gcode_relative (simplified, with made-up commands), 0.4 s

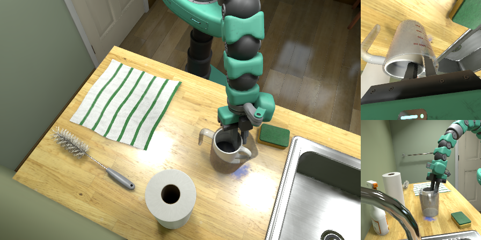R 469 548 1037, 19 35 -92, -87 50 2, 17. Camera 783 619 1699, -32 -32 -89, -71 71 1

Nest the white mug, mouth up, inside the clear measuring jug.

G91 G1 X-10.1 Y-17.8 Z46.1
